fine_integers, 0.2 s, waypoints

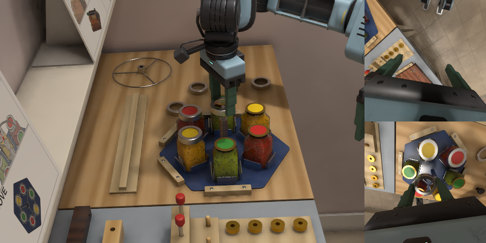R 424 -425 161, -1 -1 -100, -28 -96 1, 53. L 431 -32 253, 0 0 -100, 0 100 0, 110. Base. Camera 1119 285 805, -52 -64 -57, -74 66 -6
42404,-42470,16146,31035,-4399,-65,5303,43082,-3184,25255,-28,31388,-10,11000,0,0,0

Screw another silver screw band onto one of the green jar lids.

44249,-40272,15046,31425,1335,24,4381,43091,-3181,25208,-27,31396,-16,11000,-12,-2,3
